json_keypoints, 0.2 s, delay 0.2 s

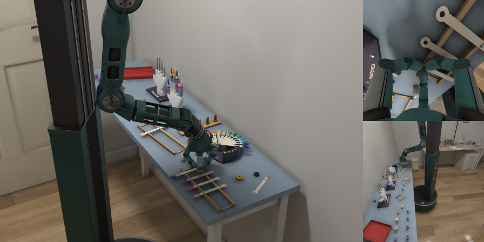R 302 92 790, 0 0 -100, -80 -60 0, 11, tips 0 -12 136, 13 8 136, -13 7 137. Base. Camera 444 -1397 1870, -12 85 -50, 99 13 -1
{"arm": {"points": [302.1, 92.2, 910.1, 314.5, 101.3, 790.1, 289.3, 82.6, 790.2], "thumb": [0.0, -12.2, 136.0], "index": [13.0, 7.5, 136.3], "middle": [-12.7, 7.4, 136.8]}, "base": [0.0, 0.0, 0.000]}

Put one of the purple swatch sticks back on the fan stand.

{"arm": {"points": [303.2, 93.3, 933.8, 313.3, 100.9, 813.7, 290.9, 83.9, 814.0], "thumb": [0.0, -12.6, 135.1], "index": [11.1, 6.6, 135.0], "middle": [-10.5, 6.2, 135.3]}, "base": [-0.2, 0.0, 0.000]}
